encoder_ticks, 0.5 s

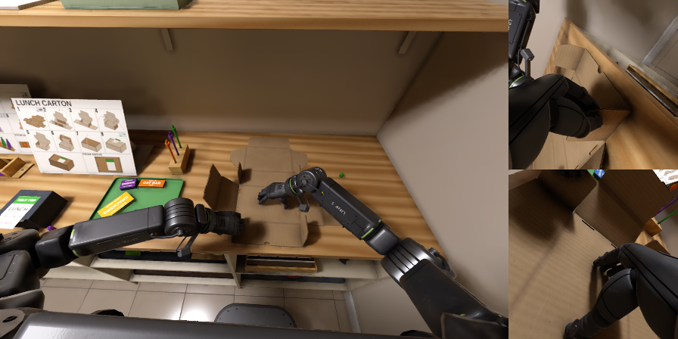R joints 33 27 -49 88 -114 63 136, 480 -47 13, 1 2 -100, 18 98 2, 81, tips 13 -8 103, 18 89 104, 3 90 105, -10 90 102, -24 88 86. L joints 35 56 -72 129 -133 45 154, 358 92 57, 33 1 -94, 1 100 1, 2, tips 13 -40 102, 18 -51 104, 3 -58 106, -11 -59 102, -23 -60 92. Torso joints 845. Base. Head 3 50. Camera 128 5 631, 64 3 -77, 5 -100 0
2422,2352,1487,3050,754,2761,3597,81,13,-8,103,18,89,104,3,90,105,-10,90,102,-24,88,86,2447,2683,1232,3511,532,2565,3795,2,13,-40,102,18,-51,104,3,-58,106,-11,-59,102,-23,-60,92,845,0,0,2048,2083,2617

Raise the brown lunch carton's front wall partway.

2425,2345,1479,3036,748,2768,3597,69,12,-6,103,18,89,104,4,82,107,-11,90,102,-24,88,86,2558,2626,1239,3443,683,2675,3760,0,14,-51,98,17,-44,102,3,-58,106,-11,-58,102,-23,-60,92,845,0,0,2048,2083,2617
